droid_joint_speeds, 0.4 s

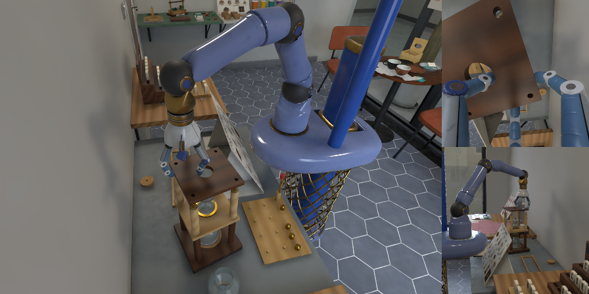R joints -45 33 -18 75 10 73 62, 509 289 338, 1 0 -100, 81 -59 1, 67, tips 0 -41 146, 36 20 146, -36 20 146. Torso joints 586. Base. Camera 522 784 815, -17 -75 -64, -98 20 2

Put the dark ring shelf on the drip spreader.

[0.05, 0.03, 0.03, 0.01, 0.06, -0.01, -0.07, 0.63, 0.000, 0.000, 0.000, 0.000, 0.000, 0.000, 0.000, 0.000, 0.000, 0.000, 0.000, 0.000, 0.000]
